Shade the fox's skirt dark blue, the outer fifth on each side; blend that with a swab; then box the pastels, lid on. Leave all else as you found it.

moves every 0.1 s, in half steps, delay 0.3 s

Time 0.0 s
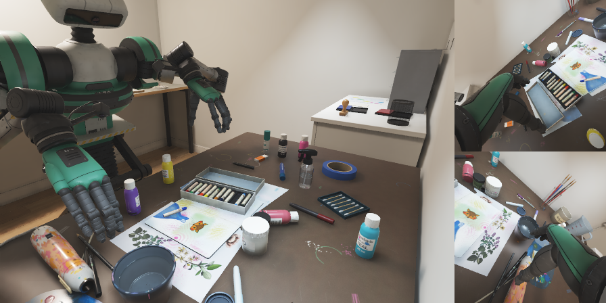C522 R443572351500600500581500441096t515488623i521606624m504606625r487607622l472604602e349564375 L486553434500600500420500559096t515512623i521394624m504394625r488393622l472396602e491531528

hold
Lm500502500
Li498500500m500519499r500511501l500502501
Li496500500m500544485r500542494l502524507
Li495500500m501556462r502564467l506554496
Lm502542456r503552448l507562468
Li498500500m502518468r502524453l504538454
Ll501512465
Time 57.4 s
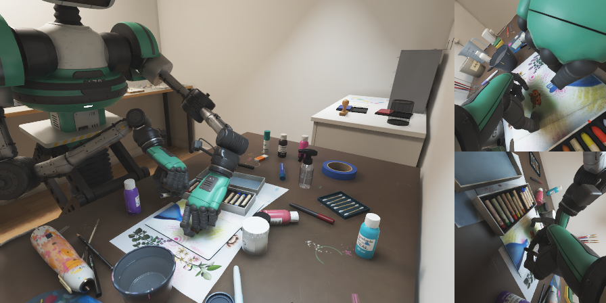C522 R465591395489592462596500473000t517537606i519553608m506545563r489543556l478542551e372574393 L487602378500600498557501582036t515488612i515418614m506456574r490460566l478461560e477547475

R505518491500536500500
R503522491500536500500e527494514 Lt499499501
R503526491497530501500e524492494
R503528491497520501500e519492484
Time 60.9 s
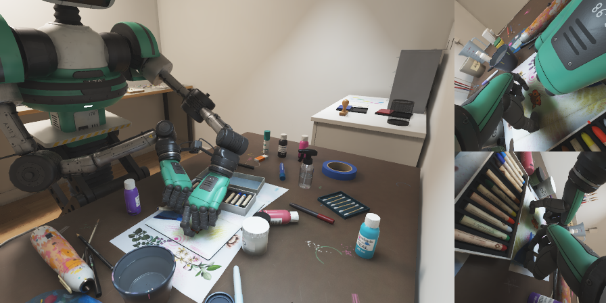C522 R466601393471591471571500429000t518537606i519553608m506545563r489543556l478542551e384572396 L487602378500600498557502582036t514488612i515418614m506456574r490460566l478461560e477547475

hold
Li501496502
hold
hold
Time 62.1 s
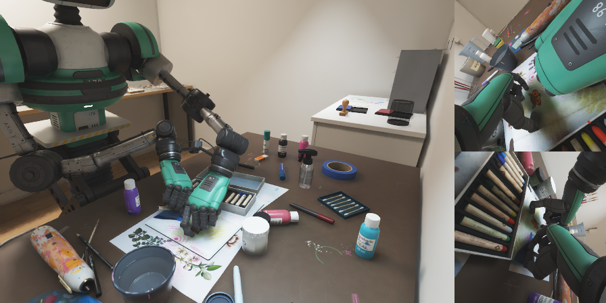C522 R466601394471591471571500429000t518536606i519553608m506545563r489543556l478542551e384572397 L487602378500600498557502582036t514488612i515417614m506456574r490460566l478461560e477547475

Li500495501
hold
hold
hold
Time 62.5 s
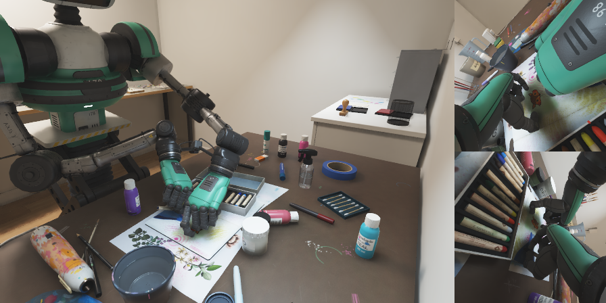C522 R466601394471591471571500429000t518536606i519553608m506545563r489543556l478542551e384572397 L487602378500600498557502582036t514488612i515417614m506456574r490460566l478461560e477547475

hold
hold
hold
Li500496502
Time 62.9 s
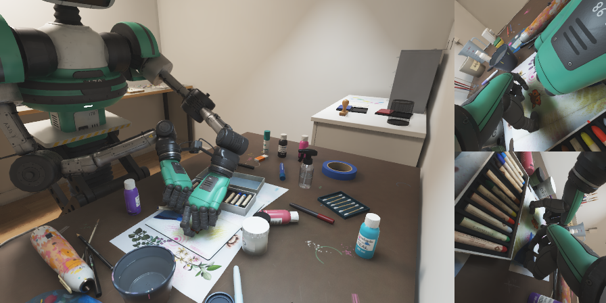C522 R466601394471591471571500429000t518536606i519553608m506545563r489543556l478542551e384572397 L487602378500600498557501582036t514488612i515417614m506456574r490460566l478461560e477547475

hold
R503504499
R500504506 Lt499503501
R494502515
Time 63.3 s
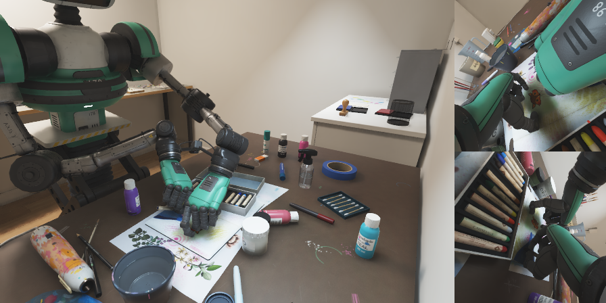C522 R466601394471591471571500429000t519536606i519553608m506545563r489543556l478542551e384572397 L487602378500600498557501582036t514488612i515417614m506456574r490460566l478461560e477547475

R492502521500500500500
R490504520
R490504515 Li500495503
R491504514
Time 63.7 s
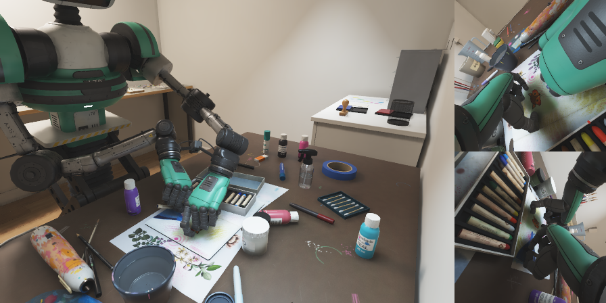C522 R465601396471591471571500429000t519537606i519553608m506545563r489543556l478542551e383572397 L487602378500600498557501582036t514488612i515417614m506456574r490460566l478461560e477547475

R491502512
R492502510
R497504508 Li501495502
R504504506
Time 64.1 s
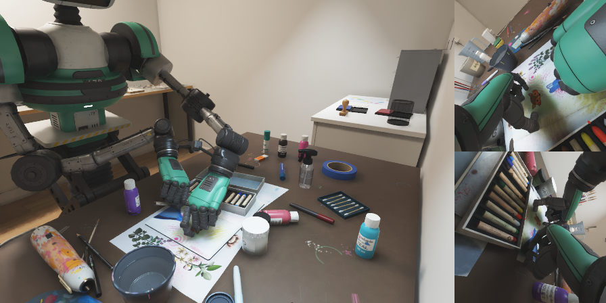C522 R463601399472591471571500429000t519536606i519553608m506545563r489543556l478542551e382572399 L487602378500600498557502582036t514488612i515418614m506456574r490460566l478461560e477547475

R512502496
R518502487 Lt499502500
R517504483
R513502481t501517491i504483485 Li500495502
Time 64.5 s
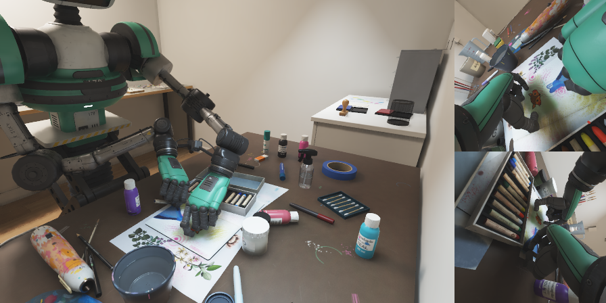C522 R463601401472591471571500429000t519536606i519553608m506545563r489543556l478542551e382573400 L487602378500600498557502582036t514488612i515417614m506456574r490460566l478461560e477547475

R512502479
R511502476 Lt500502501
R509502476 Lt500501501
R507504475
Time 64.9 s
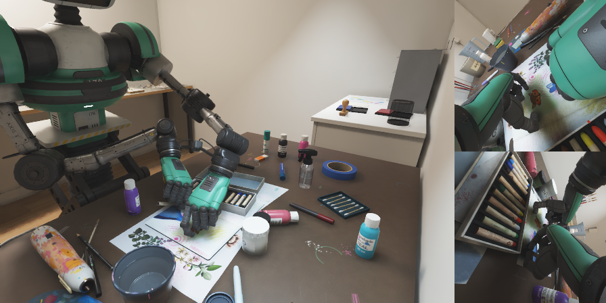C522 R466601398471591471571500429000t519536606i519553608m506545563r489543556l478542551e384572399 L487602378499600498557502582037t514488611i515417614m506456574r490460566l478461560e477547475

R507502475
R507502475
R509504476
R508502477
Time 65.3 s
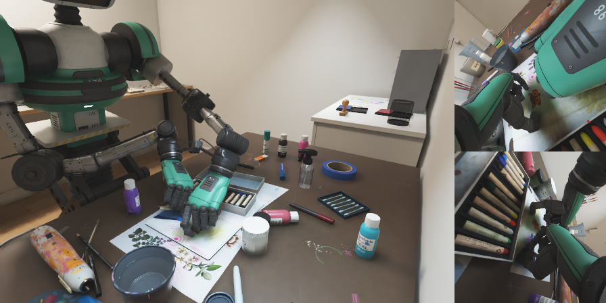C522 R467601393471591471571500429000t519536606i519553608m506545563r489543556l478542551e384571397 L487602378499600498557502582036t514488612i515417614m506456574r490460566l478461560e477547475

R510502480
R509504482 Lt500501500
Lt501501500
R501502498
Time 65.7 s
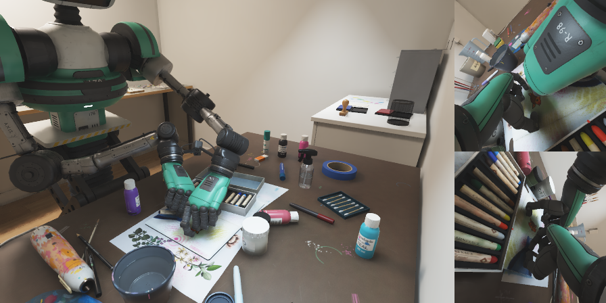C522 R469601389471591471571500429000t518536606i519553608m506545563r489543556l478542551e385571395 L487602378499600498557502582036t514488612i515417614m506456574r490460566l478461560e477547475

R495502509
R490504515
R489504517 Lt501501501
R491504518 Li500495503
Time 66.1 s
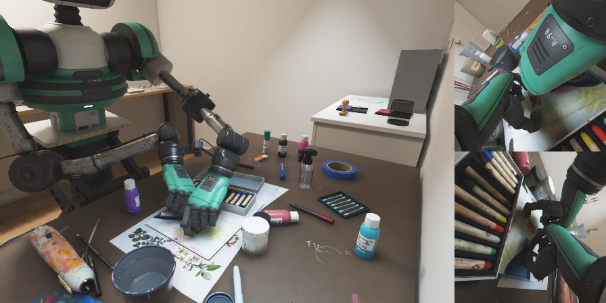C522 R469601388471591471571500429000t519537606i519553608m506545563r489543556l478542551e385571395 L487602378499600498557502582036t514488611i515417614m506456574r490460566l478461560e477547475

R493502519
R493502519
R491504518
R492504516
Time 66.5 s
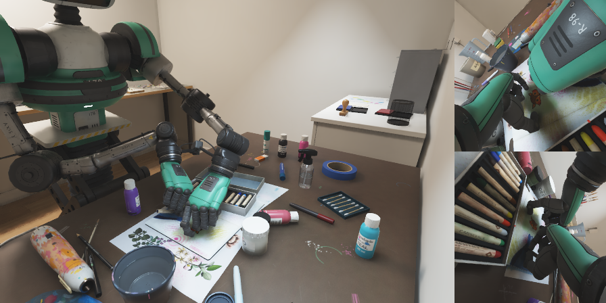C522 R467601391472591471570500429000t519537606i519553608m506545563r489543556l478542551e384571396 L487602378499600498557502582037t514488611i515417614m506456574r490460566l478461560e477547475

R490502515t501516492
R491502514
R489504513
R489504513
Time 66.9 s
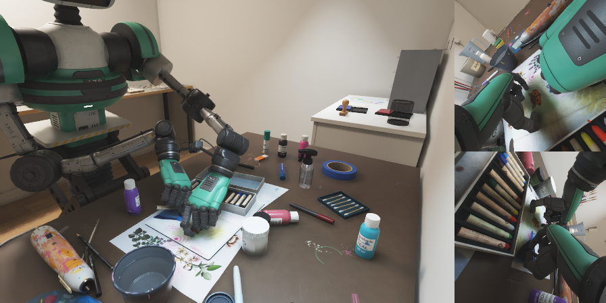C522 R465601395472591471570500429000t519537606i519553608m506545563r489543556l478542551e383572398 L487602378499600498558502582037t514488611i515417614m506456574r490460566l478461560e477547475

R490502511 Li499495502
R491502507
R494504504
hold
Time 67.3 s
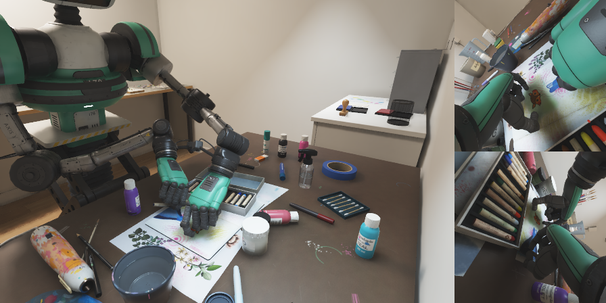C522 R463601398472591471571500429000t518537606i519553608m506545563r489543556l478542551e381573399 L487602378499600498558502582036t514488611i515417614m506456574r490460566l478461560e477547475

hold
hold
R501496498
R503488497
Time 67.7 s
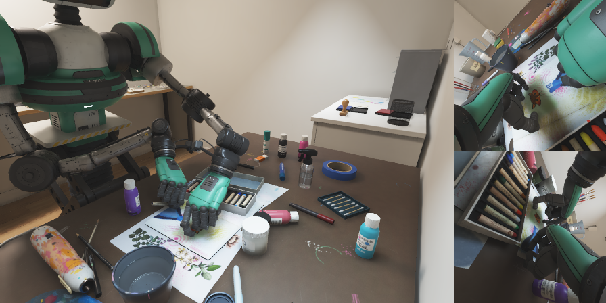C522 R461601399472591471570500429000t518537606i519553608m506545563r489543556l478542551e380573400 L487602378499600498558502582036t514488611i515417614m506456574r490460566l478461560e477547475

R507478494505496498500
R512470492511492493500
R518468485516486487500
R521470482519480484500
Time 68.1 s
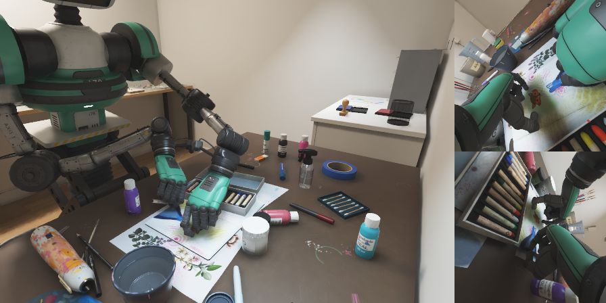C522 R462600399472592472571500429000t518536606i519553608m506545563r489543556l478542551e380573400 L487602378499600498558502582036t514488611i515417614m506456574r490460566l478461560e477547475

R518474481521478484500
R513478481519474488500
R505486481514470492500e474496450
R497494480510468495500e471490434
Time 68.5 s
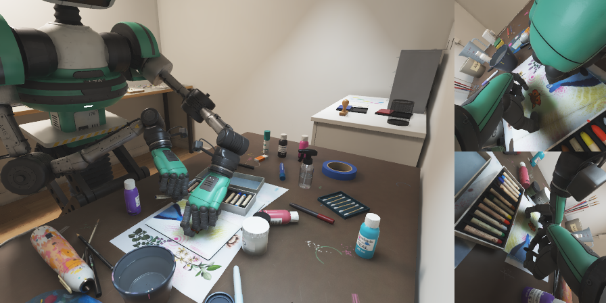C522 R465593397484597480579501438000t518536606i519553608m506545563r489543556l478542551e378573396 L487602378499600498558502582036t514488611i515417614m506456574r490460566l478461560e477547475

R491498479510466497500e467490441 Lt502502501i500495503
R490500481509466499500
R490500481509464499500
R490498481509464499500 Li500495502
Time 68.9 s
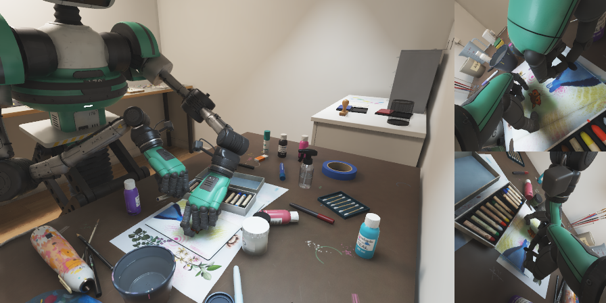C522 R466590394492599487591502458000t518536606i519553608m506545563r489543556l478542551e373572387 L487602378499600498558502582036t514488611i515417614m506456574r490460566l478461560e477547475

R491498479509466499500
R491500479507466498500
R490500481507464498500 Lt501501500
R490500481509464499500
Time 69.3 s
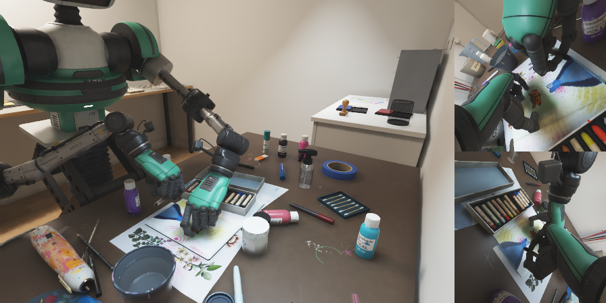C522 R463590390496600492599503483000t518536606i519553608m506545563r489543556l478542551e365570378 L487602378499600498558502582037t515488612i515417614m506456574r490460566l478461560e477547475

R490500481509466499500
R490500481507470498500
R493498485506476500500
R497498490504484500500
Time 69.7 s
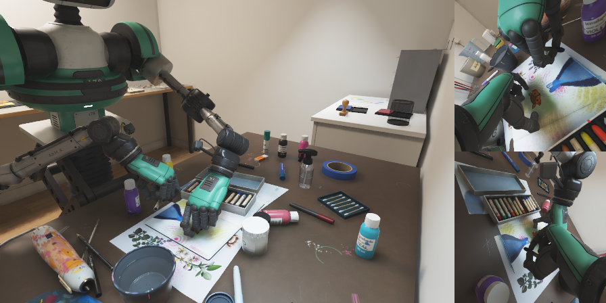C522 R461589387499600496599502510000t518536606i519553608m506545563r489543556l478542551e360567371 L487602378499600498558502582037t515488611i515417614m506456574r490460566l478461560e477547475

hold
hold
hold
L500518504i500496503
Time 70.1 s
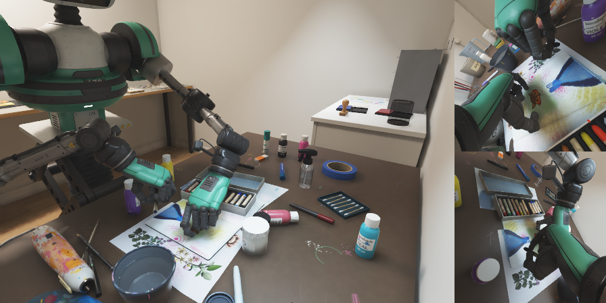C522 R460589384500600500597500525000t518536606i519553608m506545563r489543556l478542551e357564366 L487602378499600498558503582037t515488611i515417614m506456574r490460566l478461560e477547475

L500510504
L501494503503500499500i500497502
L501480503t500501501
L507460509500502500500t500500502i500499500
L516446521i500503498
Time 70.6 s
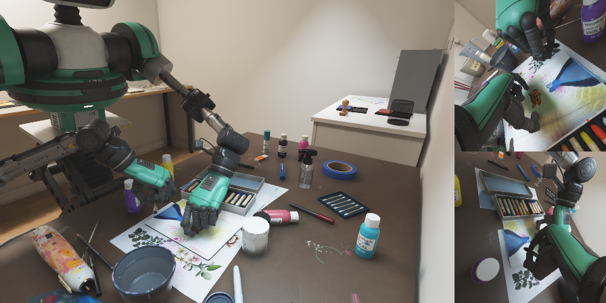C522 R460589384500600500597500525000t518536606i519553608m506545563r489543556l478542551e357564366 L487601378499600498558502582038t515489612i515416616m506456574r490460566l478461560e477547475

R500500500500498500500 L524442532499498502500
R503504499500494500500 L530444541499496502500
R512506492500488500500 L533450542502490501500
R521508484500480500500 L534458540502482501500i500501500
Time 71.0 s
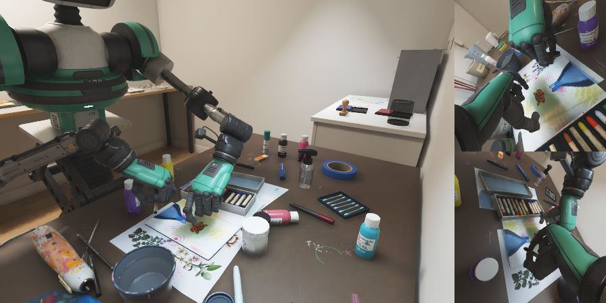C522 R460589384500600500597500525000t518536606i519553608m506545563r489543556l478542551e357564366 L490593381499600498558502581038t516489613i515415615m506456574r490460566l478461560e479545478

R527510478502470501500t500516492i504482485 L534466536502474501500
R531512475502464501500 L534472534502468501500
R533512474500462500500 L534474534502466501500
R533512474500462500500 L535474532502464501500
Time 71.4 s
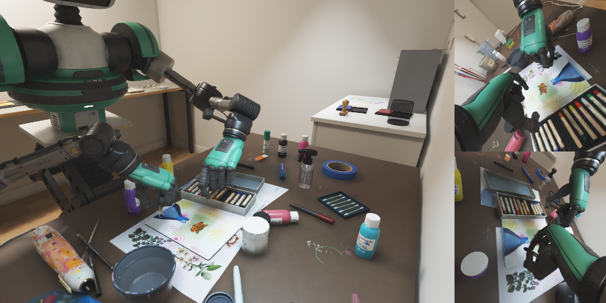C522 R463591382500600500593500537000t518536606i519553608m506545563r489543556l478542551e360563364 L497582390499600498549503587037t515489614i515417615m506456574r490460566l478461560e483543487

R533512474500462500500 L535474532503464499500e509486544
R533512474501464498500 L534474534501466498500e507484543
R530516477501466498500 L534474534500466500500
R527518480500470500500 L535474532502464501500
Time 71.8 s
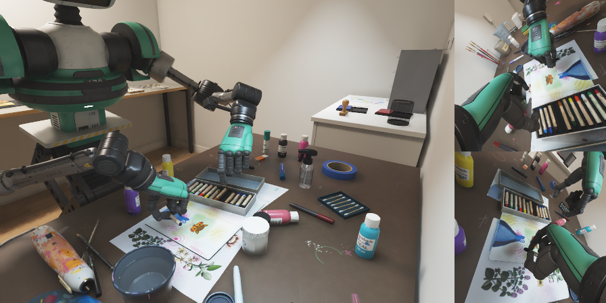C522 R470593376499600500579501561000t517537606i519553608m506545563r489543556l478542551e370560360 L504576397499600499525502597037t515489614i515417615m506456574r490460566l478461560e485541497

R516526487500480500500 L534474534502464501500
R509530493498490499500 L534472534502466501500
R503526499 L535474532502466501500
R500516500 L533474531501466498500
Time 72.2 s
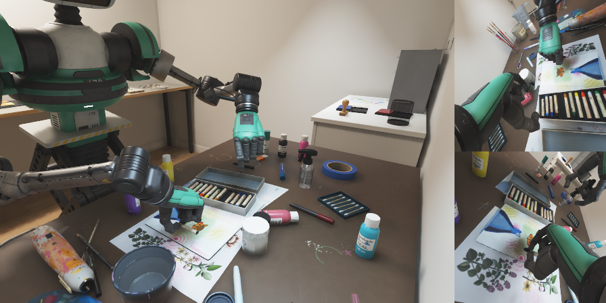C522 R476597371499600501562500578000t517537606i519553608m506545563r489543556l478542551e381556360 L512571404499600499499501600037t515489614i515417615m506456574r490460566l478461560e486538505

R498508499 L533474531501466498500
L531476531502468501500
L523482524502476501500
L514488514500486500500
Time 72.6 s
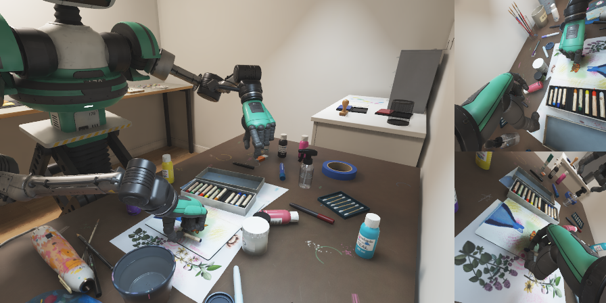C522 R477602371499600500560501580000t516537606i519553608m506545563r489543556l478542551e383556361 L520565411500600500473500596037t515489614i515417615m506456574r490460566l478461560e486536511

L506494507500494500500
hold
hold
hold
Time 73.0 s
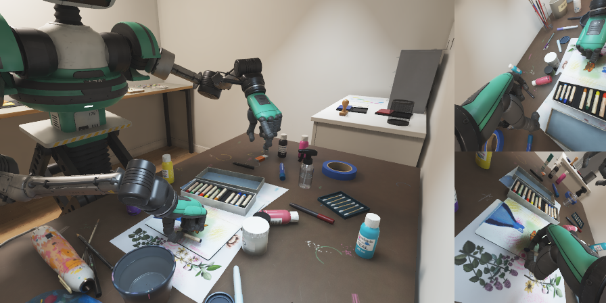C522 R477602371499600500560501580000t516537606i519553608m506545563r489543556l478542551e383556361 L524562416499600500459500591037t515489614i515417615m506456574r490460566l478461560e486534515

hold
R499498502 L500500500
R497498501
hold
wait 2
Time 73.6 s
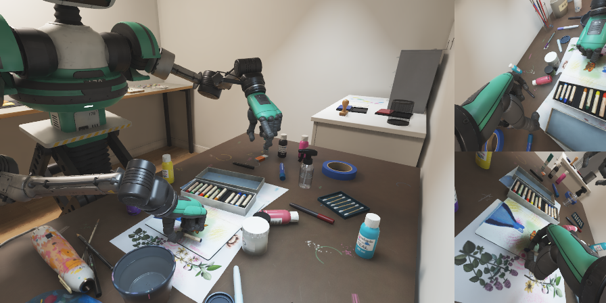C522 R477602371499600500560501580000t516537606i519553608m506545563r489543556l478542551e383556361 L524562416499600500459500591037t515489614i515417615m506456574r490460566l478461560e486534515

R499500502
R499504502
R500508500t504516492
R500508500
R500508500
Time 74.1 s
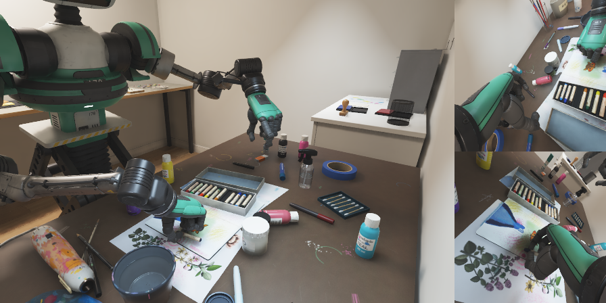C522 R476602371499600500560501580000t516537606i519553608m506545563r489543556l478542551e383556361 L524562416499600500459500591037t515489614i515417615m506456574r490460566l478461560e486534515

R500500500
hold
hold
hold
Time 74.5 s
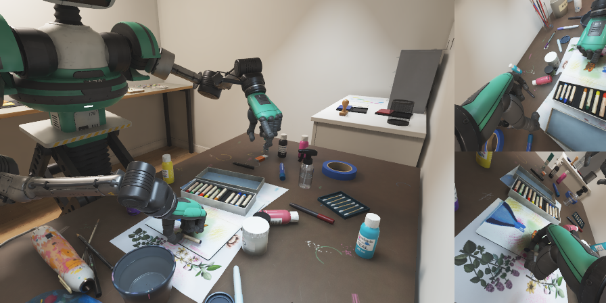C522 R477603371500600500561500580000t516537606i519553608m506545563r489543556l478542551e383556361 L524562416499600500459500591037t515489614i515417615m506456574r490460566l478461560e486534515

hold
hold
Rt503513494i503485488
Rt501505498i501494496
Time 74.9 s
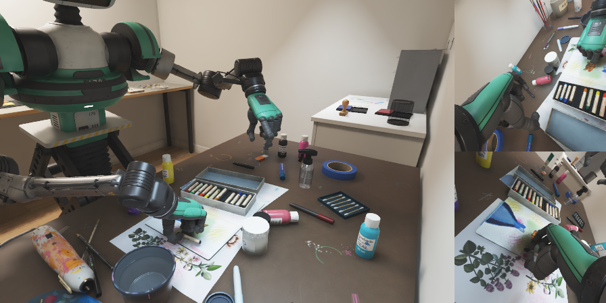C522 R477603371499600500560501580000t517537606i519553608m506545563r489543556l478542551e383556361 L524562416499600500459500591037t515489614i515417615m506456574r490460566l478461560e486534515

Rt500499500i500501500
Rt500499500
Rt500498500i500502500
Rt500498501i500502500
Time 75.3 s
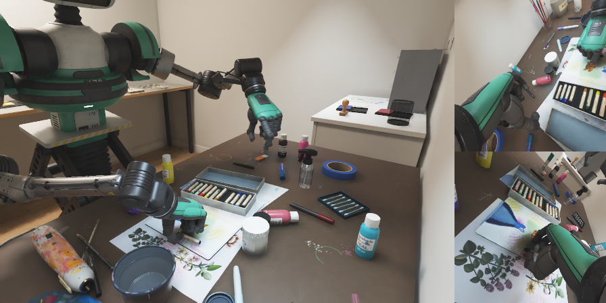C522 R477603371499600500560501580000t517536606i519553608m506545563r489543556l478542551e383556361 L524562416499600500459500591037t515489614i515417615m506456574r490460566l478461560e486534515

Rt500495501i499506500m500500501r500500501l500500501
Rt500492500i498511500m500499505r500498503l501498503
Ri498512500m500498507r500499503l500499503
Rt501498500i498510500m500498508r500498506l501498505
